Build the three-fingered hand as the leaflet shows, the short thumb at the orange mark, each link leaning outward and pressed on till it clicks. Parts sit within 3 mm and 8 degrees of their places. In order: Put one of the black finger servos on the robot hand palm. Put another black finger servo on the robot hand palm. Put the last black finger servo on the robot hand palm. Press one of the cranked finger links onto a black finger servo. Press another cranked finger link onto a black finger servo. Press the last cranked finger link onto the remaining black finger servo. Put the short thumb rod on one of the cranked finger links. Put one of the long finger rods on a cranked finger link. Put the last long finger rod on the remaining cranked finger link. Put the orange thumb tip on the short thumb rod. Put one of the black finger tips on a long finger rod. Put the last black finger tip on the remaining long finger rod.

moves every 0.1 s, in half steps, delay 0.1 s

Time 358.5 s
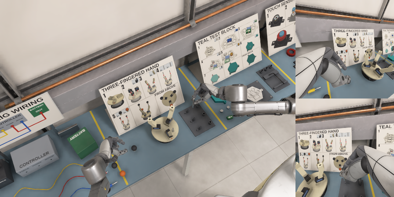C558 R545802434440576477465500594000t517542634i517561635m507549567r489546560e671780409 L460801374560577524537500407010t515468634i516430636m507454580r489457571e455715268

R421436484499488501500t501513495e416472541 Le500506503
R426448484500488500500t501513495e420474533
R432458484500490500500t501513496e427478526
R446478489500492500500t501513496
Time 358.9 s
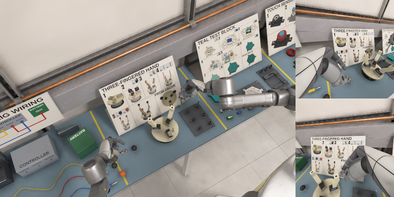C558 R528790430442576472457500590000t517542634i517561635m507549567r489546560e655775418 L460802374560577524537500407010t515468634i516430636m507454580r489457571e456716268

R463500492t501513496
R482514496500496500500t501513495
R496516496t501513495
R503512500t501513495 L504496499
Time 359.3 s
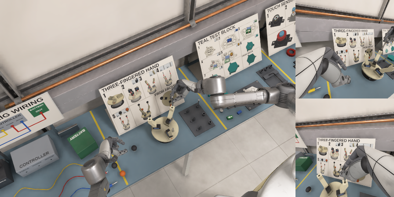C558 R519789429444577469453501588000t517542635i517561635m507549567r489546560e646774419 L460802374560577524537500407010t515468634i516430636m507454580r489457571e456716268

Rt501513496
Rt501513496
Rt501513496
Rt501513495
